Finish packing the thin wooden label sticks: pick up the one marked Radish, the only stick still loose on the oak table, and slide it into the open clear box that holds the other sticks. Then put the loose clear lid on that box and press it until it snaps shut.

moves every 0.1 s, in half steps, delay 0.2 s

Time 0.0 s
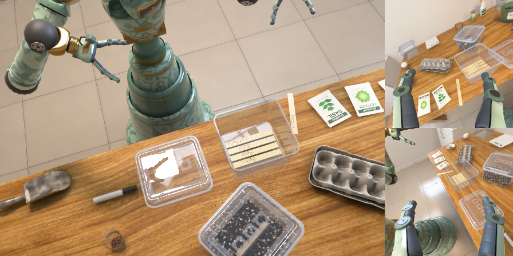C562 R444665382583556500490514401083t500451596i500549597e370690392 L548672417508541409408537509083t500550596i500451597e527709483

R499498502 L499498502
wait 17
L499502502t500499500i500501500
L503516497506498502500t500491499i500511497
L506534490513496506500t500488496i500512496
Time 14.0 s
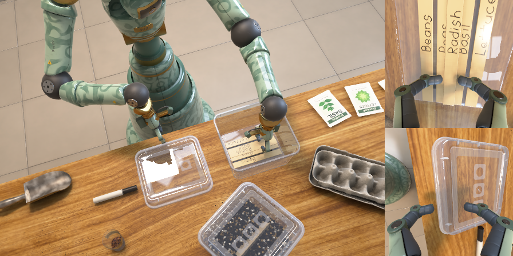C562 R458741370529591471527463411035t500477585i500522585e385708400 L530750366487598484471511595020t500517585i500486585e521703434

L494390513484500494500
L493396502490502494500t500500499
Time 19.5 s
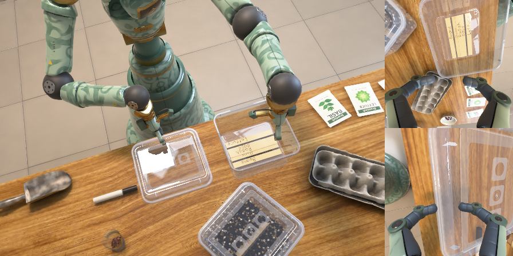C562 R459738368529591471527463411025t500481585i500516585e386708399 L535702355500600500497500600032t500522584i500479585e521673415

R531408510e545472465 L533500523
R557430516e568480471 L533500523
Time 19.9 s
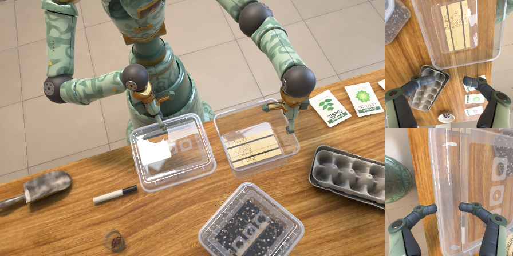C562 R464718370529591471527463411025t500481585i500516585e391702392 L543702359500600500497500600032t500522584i500479585e525674418

R593490529 L535500524
R595498527 L532500524
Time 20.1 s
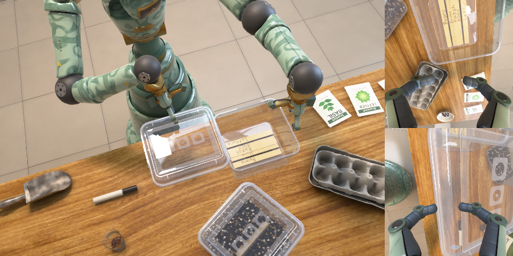C562 R473714372529591471527463411025t500481585i500516585e400700390 L547702361500600500497500600032t500522584i500479585e527674420

R595498527 L530498523
R595502527 L524498518
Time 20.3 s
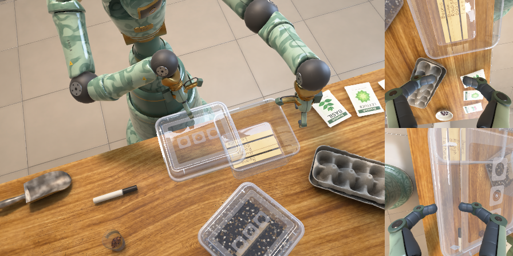C562 R484714375529591471527464411025t500481585i500516585e411699390 L551703363500600500497500600032t500522584i500479585e529674421

R593506526 L515498513
R592514527 L506498508
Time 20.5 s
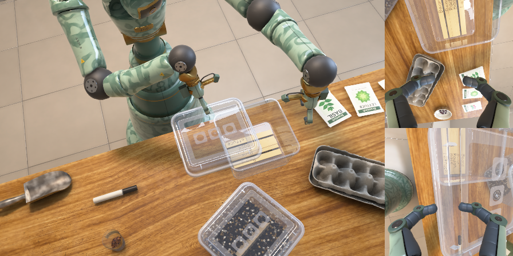C562 R494714378528591471527464411025t500481585i500516585e421698391 L554703365500600500497500600032t500522584i500479585e530673423

R588518526
R571518521
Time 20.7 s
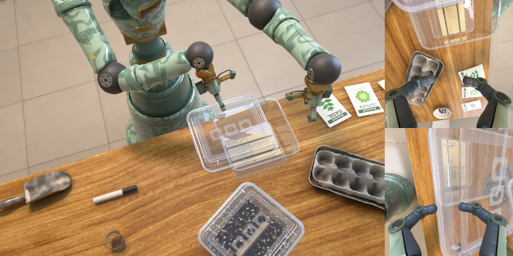C562 R505715380528592471527464411025t500481585i500516585e430696394 L556703366500600500497500600032t500522584i500479585e531673423

R548514514
R522506508
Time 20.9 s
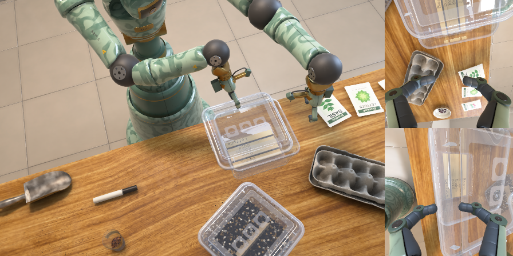C562 R514717383528591471527464411025t500481585i500516585e439694398 L556703366500600500497500600032t500522584i500479585e531673423

R505500504
L495498503
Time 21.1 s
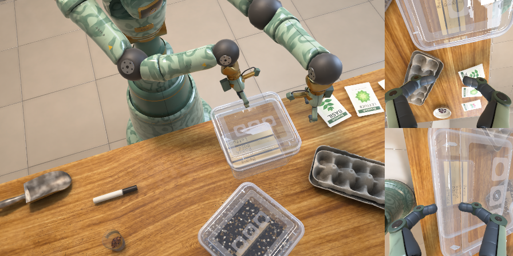C562 R519719384528591471527464411025t500481585i500516585e444692401 L556703366500600500497500600032t500522584i500479585e531673423

hold
hold
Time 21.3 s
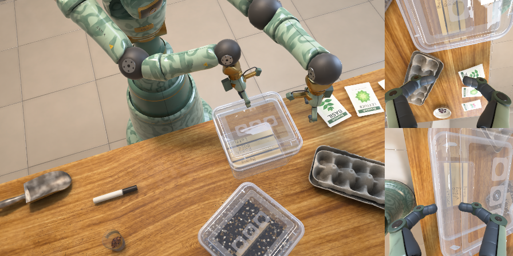C562 R519719384529591471527463411025t500481585i500516585e445691402 L556703366500600500497500600032t500522584i500479585e531673423

hold
Ri500483489
L495496503
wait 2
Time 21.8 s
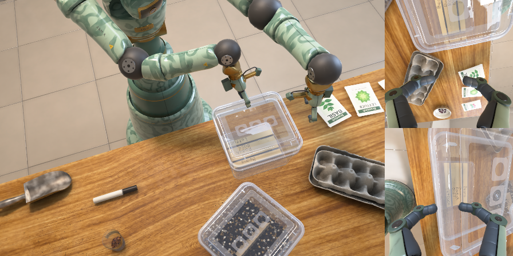C562 R519719384529591471527463411025t500481585i500516585e445691402 L556703366500600500497500600032t500522584i500479585e531673423

hold
R497508500
